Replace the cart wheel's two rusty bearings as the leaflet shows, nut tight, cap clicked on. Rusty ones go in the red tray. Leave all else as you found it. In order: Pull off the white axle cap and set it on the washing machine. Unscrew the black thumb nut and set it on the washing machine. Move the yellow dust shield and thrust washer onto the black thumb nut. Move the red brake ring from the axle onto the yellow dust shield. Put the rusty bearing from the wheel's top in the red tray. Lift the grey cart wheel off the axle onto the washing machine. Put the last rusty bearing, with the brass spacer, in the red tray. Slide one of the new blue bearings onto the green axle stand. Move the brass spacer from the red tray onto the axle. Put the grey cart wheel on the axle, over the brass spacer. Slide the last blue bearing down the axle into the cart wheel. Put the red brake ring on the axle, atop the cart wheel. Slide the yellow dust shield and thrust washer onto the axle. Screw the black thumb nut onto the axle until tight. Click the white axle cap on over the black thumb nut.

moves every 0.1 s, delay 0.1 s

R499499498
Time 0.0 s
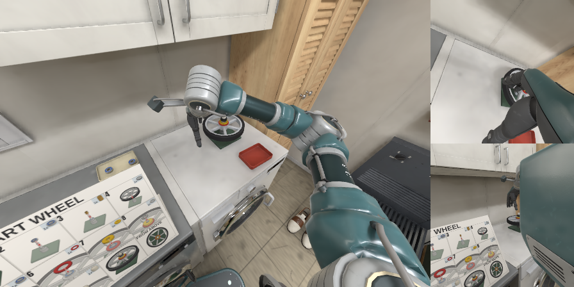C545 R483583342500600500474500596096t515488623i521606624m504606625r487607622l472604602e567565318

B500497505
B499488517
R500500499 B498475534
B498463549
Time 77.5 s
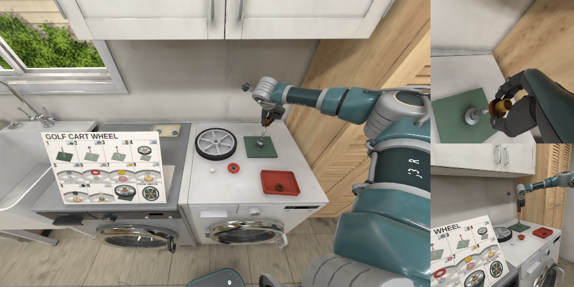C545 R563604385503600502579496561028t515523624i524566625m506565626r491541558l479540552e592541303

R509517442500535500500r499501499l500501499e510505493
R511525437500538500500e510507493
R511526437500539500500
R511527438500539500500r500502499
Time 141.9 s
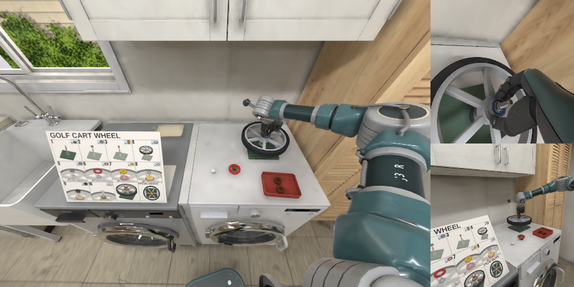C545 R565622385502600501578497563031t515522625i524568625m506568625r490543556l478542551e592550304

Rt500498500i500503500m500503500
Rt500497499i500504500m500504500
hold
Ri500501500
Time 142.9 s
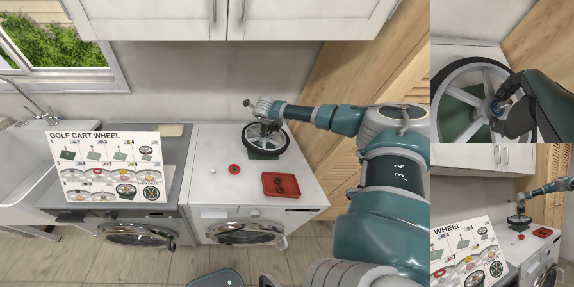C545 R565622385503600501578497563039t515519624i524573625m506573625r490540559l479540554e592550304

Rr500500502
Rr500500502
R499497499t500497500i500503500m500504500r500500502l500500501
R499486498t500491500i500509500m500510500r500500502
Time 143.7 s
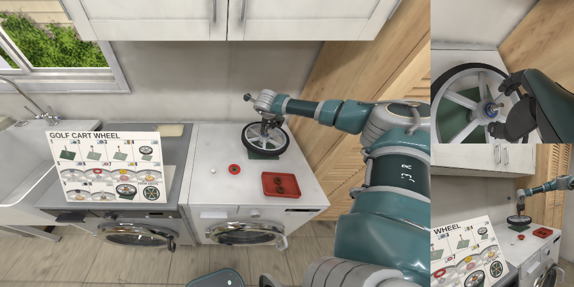C545 R565613385503600501577497563060t515510624i524585625m506585625r490540565l478540559e593547302

R478480479e500489498
R467500469
R461515463
R458523461
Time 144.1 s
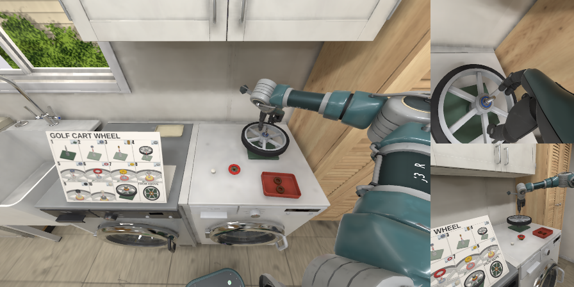C545 R557605378502600502577497563063t515508624i524586625m506586625r490540566l479539559e593543302

R457524461
R457524460
R457524460
R459524461e476506517
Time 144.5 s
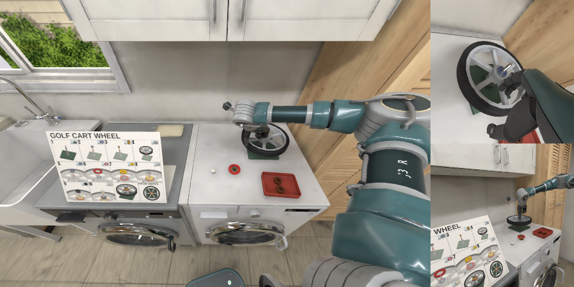C545 R540615363503600502578497563063t515508624i524586625m506586625r490540566l479539559e589546306

R462524464e475507517
R472526473e478510514
R482527483
R491527491
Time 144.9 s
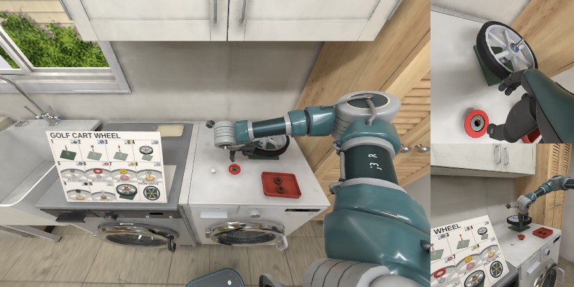C545 R526625349503600502578497563063t515508624i524586625m506586625r490540566l479539559e579549313

R496524495
R499514498
R499505499
hold
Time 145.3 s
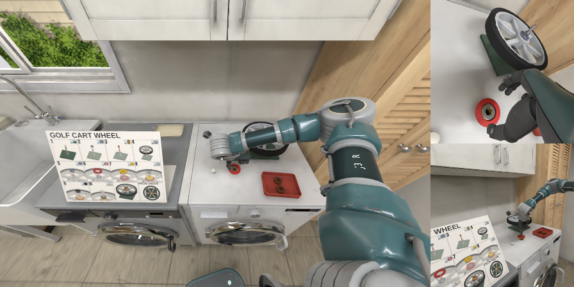C545 R524634347503600501578497563063t515508624i524586625m506586625r490540566l479539559e576553315

hold
R499509498
R499519498
R500525498
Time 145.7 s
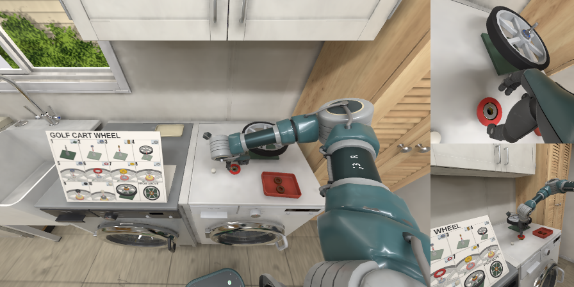C545 R523637347502600501578497563063t515508624i524586625m506586625r490540566l479539559e576554315

R500521499
R500513499
hold
hold
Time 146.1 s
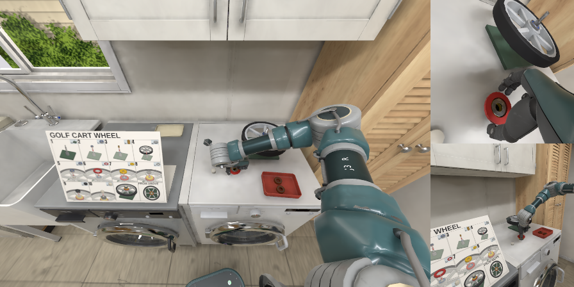C545 R523644347503600501578497563063t515508624i524586625m506586625r490540566l479539559e574558316

hold
Rt500507500i500495500m500495500
hold
Rt500506500i500495500m500495500
Rt500504500i500495500m500495500
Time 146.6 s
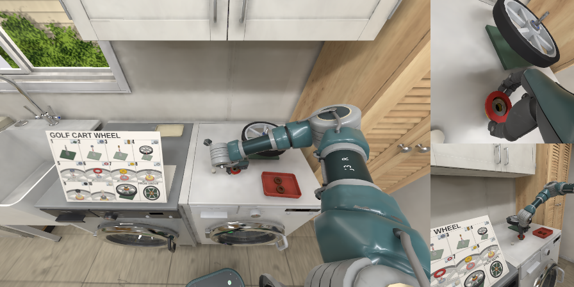C545 R523644347503600501578497563053t515513624i524582625m506582625r490540566l479539559e574558316

Rt500499500i500500499m500495500
Rt500501500i500499500m500499500
Rt500506500i500498500m500499500r500500499
Rt501512499i500495500m500498499r500500497l500500498
Rt501513499i499495500m500496499
Rm500495499r500500497l501500497
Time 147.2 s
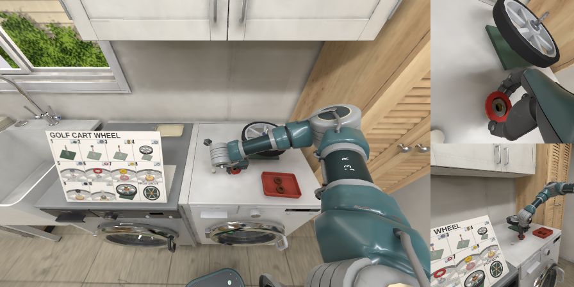C545 R523644347503600501578497563051t515514624i524580625m506580625r490540565l479539559e574558316

R499493499i499493499m500493499r500500497
R499481499t500511499r500500497l501501498
R501468500r500500497l500500498
R504460502
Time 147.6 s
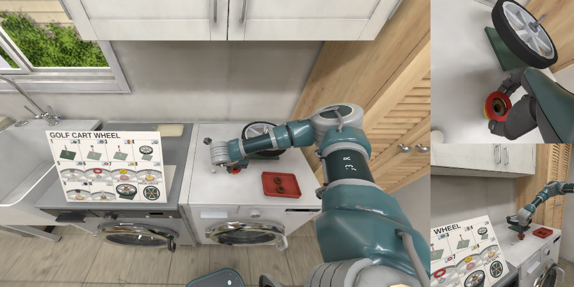C545 R523641347503600501578497563049t515515624i524580625m506579625r491540561l479540556e575557315

R509457508m500495499r500500497l500500498
R514458514
R523462522e520481486
R533467530r499501499l500501498
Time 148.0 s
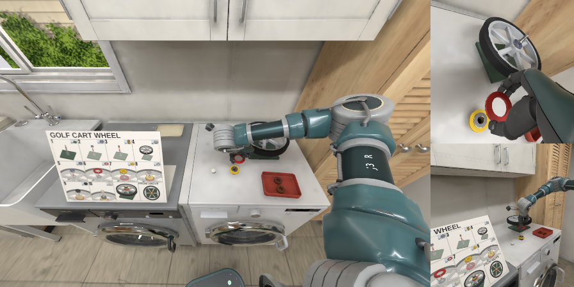C545 R527624350502600502577497563049t515515624i524579625m506579625r491540558l479540553e581549312

R539471535
R542474538
R542476539t501513498r500502499l500501499
R542477539
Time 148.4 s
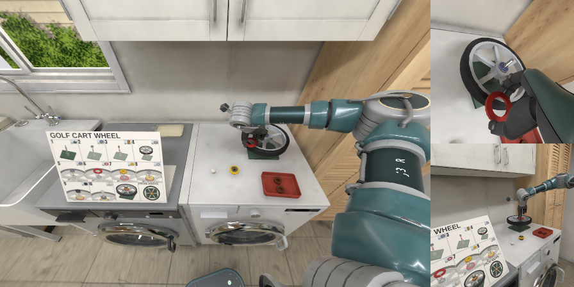C545 R542612364502600501578498563049t515515624i524579625m506579625r490540557l479541551e590545305

R541478537
R539481535
R531492529
R520509519
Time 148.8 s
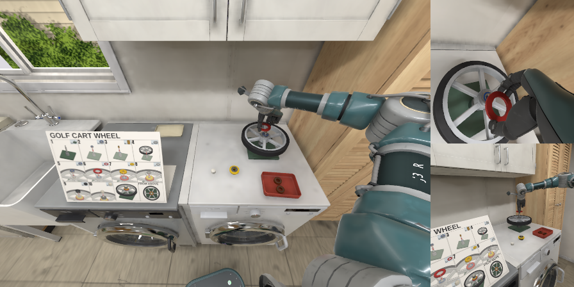C545 R559604380502600501577498563049t515515624i524579625m506579625r490542556l478542551e593544302

R510524509e497507504
R504532502e497508504
R500531500
R499528498
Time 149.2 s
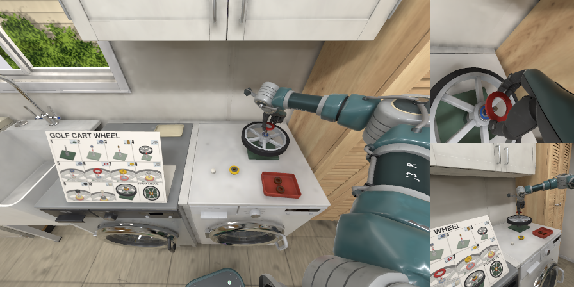C545 R565611386502600501578498563049t515515624i524579625m506579625r490542556l478542551e593546302

R499520498
hold
hold
hold
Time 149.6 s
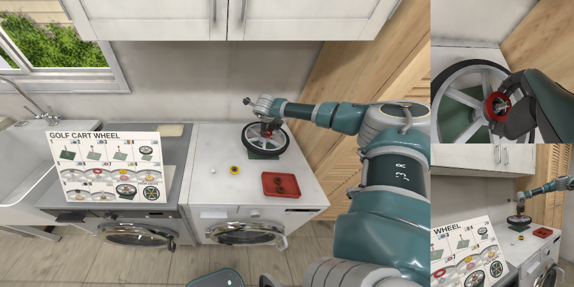C545 R565620385503600501578497563049t515515624i524579625m506579625r490542556l478542551e592549304

R499499499
R499501499500496500500
R497504498500490500500
R498505497500484500500
R499504497500482500500
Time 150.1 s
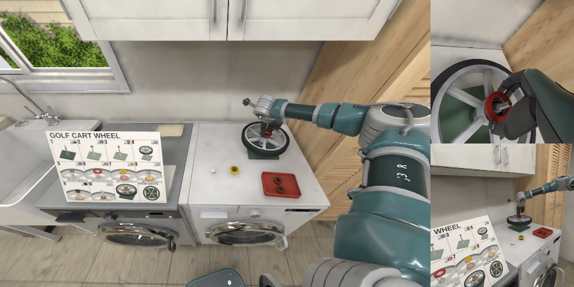C545 R565621385503600501573497568049t515515624i524579625m506579625r490542556l478542551e593549303

R499502498500485500500
R499500499500492500500
hold
R499499499
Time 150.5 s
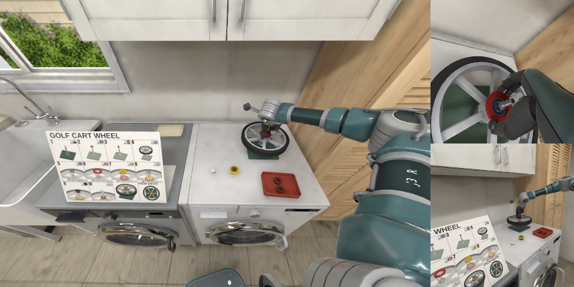C545 R564622385502600502559497581049t515515624i524579625m506579625r490542556l478542551e596550300

hold
R500500498t501506500i500497500m500497500
Rt500501500i500499500m500499500
Rt500499500i500501500m500501500
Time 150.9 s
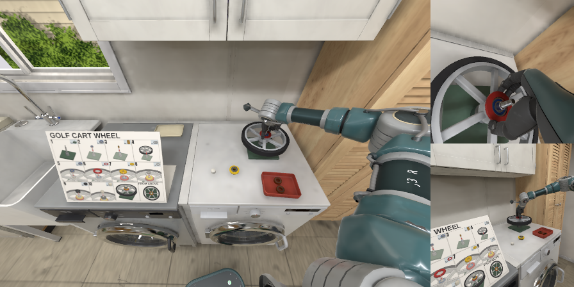C545 R565622385502600502559497581050t515514624i524580625m506579626r490542556l478542551e597550300

R499500499t500499500i500502500m500502500
Rt500498500i500503500m500503500
Rt500498500i500503500m500503500
Rt500498500i500501500
Rr500499502l500499501
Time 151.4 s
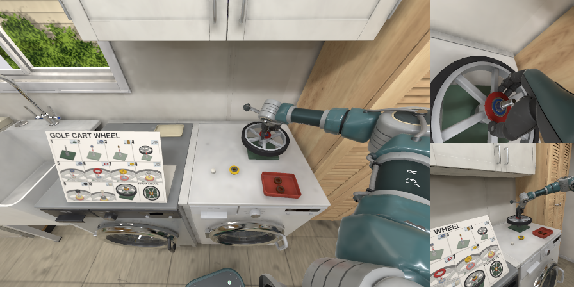C545 R565623385502600502559497581056t515512624i524583625m506582626r490542556l478542551e597550300

Rr500498506l500498505
R499492498t500496500i500503500m500503500r500499505l500499504
R499480498l501499506
R499467498r500500502
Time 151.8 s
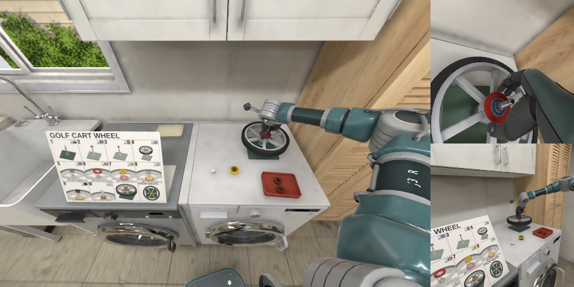C545 R565621385502600502559497581061t515509624i524585625m506585626r490540561l478540555e597550299

R499459498r500500502l501499504
R493461494500501500500r500500502l500500502
R484470485500503500500r500500502
R472488474500505500500r500500502e496491502
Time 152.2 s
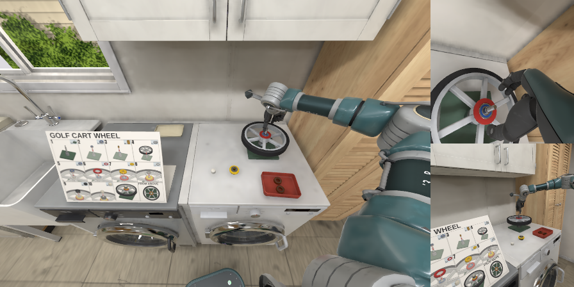C545 R563606384502600502560497580064t515507624i524586625m506586626r490540564l479539559e598546297

R463507466500506500500
R458521461500507499500r500500501
R457526459500508499500
R457526459499508500500
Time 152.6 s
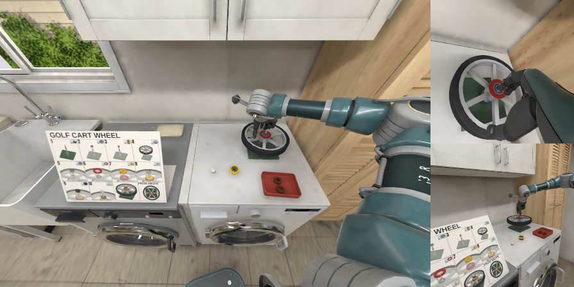C545 R548609371503600502566496575064t515507624i524586625m506586626r490540566l479539560e596544300

R457525459499508500500
R459525460499507500500
R461525463500507500500e471506521
R468526469500506501500
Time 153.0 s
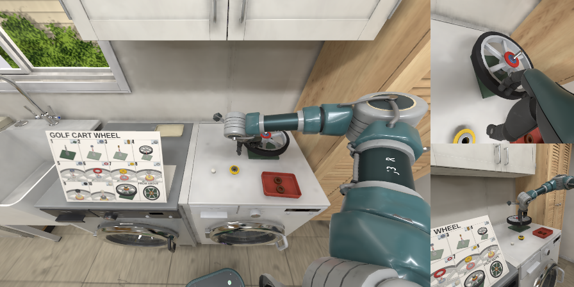C545 R532620355503600502574497567064t515507624i524586625m506586626r490540566l479539560e587547308

R477528478500504500500
R487529487499502500500
R494527494
R498519497
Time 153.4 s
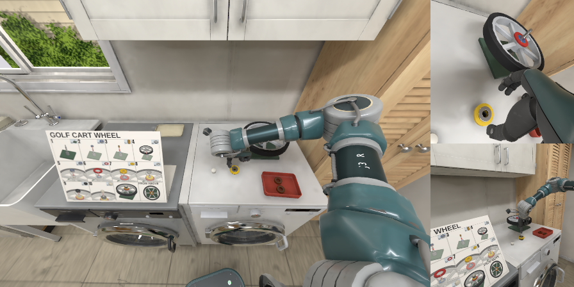C545 R524631347503600501577497563064t515507624i524586625m506586626r490540566l479539560e577551314

R499509499
hold
hold
hold
R500509499t500505500i500494500m500495500
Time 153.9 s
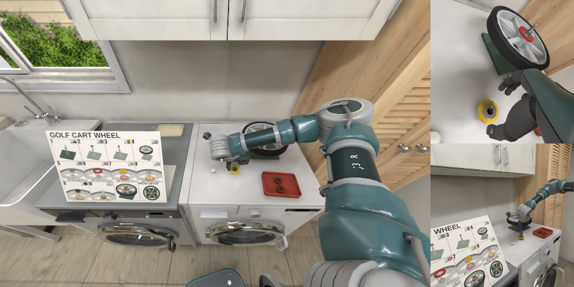C545 R523635347503600501577497563064t515507624i524586625m506586626r490540566l479539560e576554315

R500520499
R500525498t500505500m500495500
R500522499t500501500m500499500
R500513499t500506500i499497500m500497499r500500499l500500499
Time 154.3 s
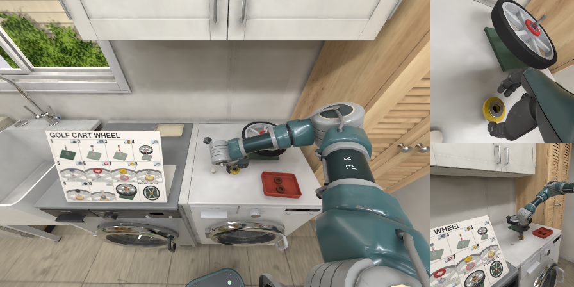C545 R524643347503600501577497563054t515512624i524580625m506581626r490540566l479539560e574557315

Rt500500499i499500500m500499500r500500501l501500500
Rt500504500i500498500m500497500r500500499
R499499498t500499500i500501500m500501500r500500501
Rt500502500i500498500m500498500
Rt500505500i500495500m500495500
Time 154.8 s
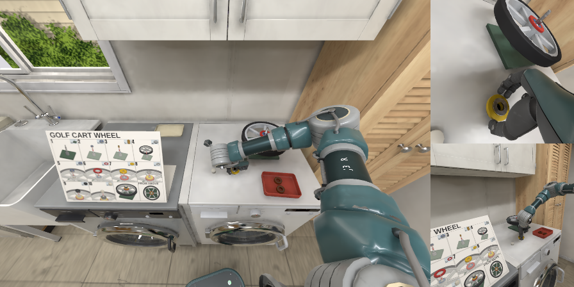C545 R524645347503600501577497563049t515515624i524579625m506579625r490540566l479539559e574559316

Rm500495500
Rt500504500i500495500m500495500
Rt500499500i500501500m500495500
Rt500503500i500499500m500499500r500500499
Rt500509499i500497500m500498499r500500498l500500498
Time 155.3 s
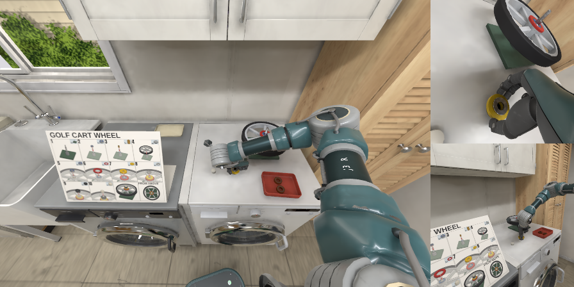C545 R524645347503600501577497563043t515517624i524575625m506573626r490540566l479539560e574559316

Rt501514498i499494499m500497498r500500497
R499497499t501512498m500495498r500500497l500500497
R499486499t501512498i499493499m500493498r500500497
R500472500r500500497l501500498
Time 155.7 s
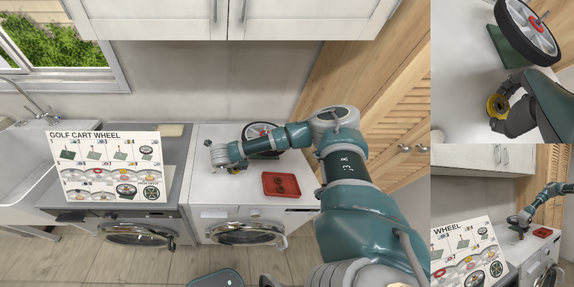C545 R524644347503600501577497563040t515519624i524575625m506574625r490540563l479539557e574559316

R504460503r500500497l501501498
R508456507m500494499r500500497l500501498
R516455515
R525458523r500501497l500500498
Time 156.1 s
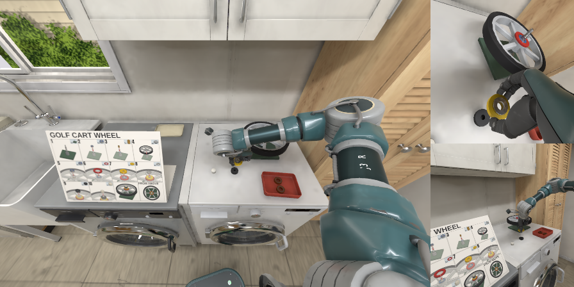C545 R526629349503600501577497563040t515519624i524574625m506574625r490540560l479540554e578552313

R535463531e525483482
R540467537l500501498
R543470540
R543471540r499501499l500501499
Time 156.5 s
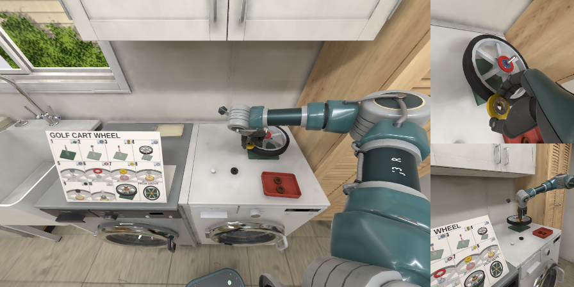C545 R540614363502600501577498563040t515519624i524574625m506574625r491541557l479541552e588545307

R543471540
R542473539
R537482534r500502499
R530494527
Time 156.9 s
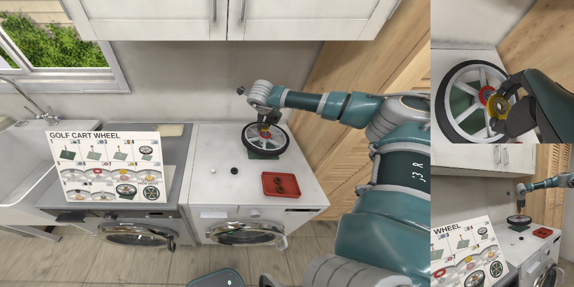C545 R558604379502600500577498563040t515519624i524574625m506574625r490542556l478542551e593543302

R518509516
R507518506
R501516500e498502502
Re499500501
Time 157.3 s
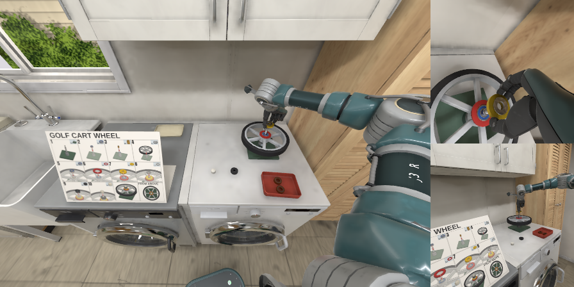C545 R565608385502600501577498563040t515519624i524574625m506574625r490543556l478542551e593545302

hold
hold
R499508498
R499518497
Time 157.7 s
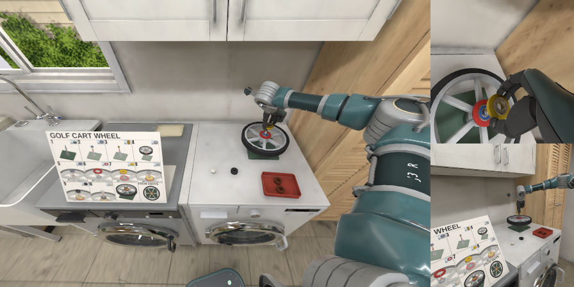C545 R565609385503600501577497563040t515519624i524574625m506574625r490543556l478542551e593545302

R499523497
R499521498
R499518499
R499514499
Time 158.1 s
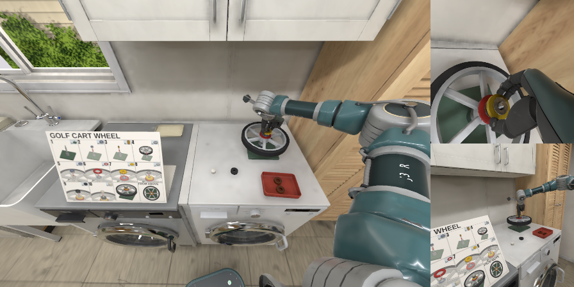C545 R565618385503600501577497563040t515519624i524574625m506574625r490543556l478542551e592548303

R499508498
R500503498
hold
hold
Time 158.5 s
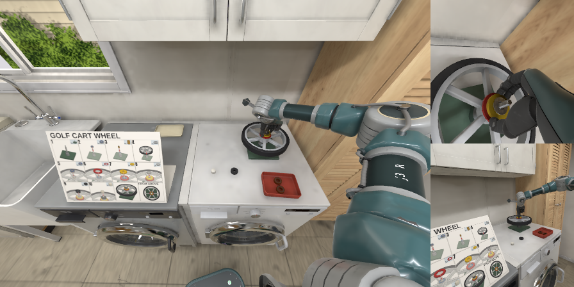C545 R565621385503600501577497563040t516519624i524574625m506573625r490543556l478542551e592550304

hold
Rt500506499i500497499m500497499
Rt500501500i500500501m500500501
Rt500499500i500501500m500501500
Rt500499500i500502500m500502500
Rt500498500i500502500m500503500
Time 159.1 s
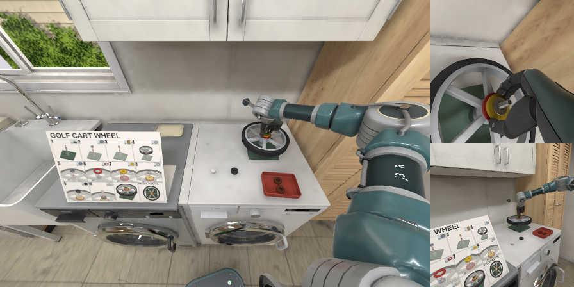C545 R565621385503600501577497563042t516517625i524575626m506574625r490543556l478542551e592550304

Rt500498500i500503500m500504500
Rt500495500i500505500m500508501r500498504l500499502
Rt500497500m500508501r500499503l500498505
R499499499r500498507l500499504
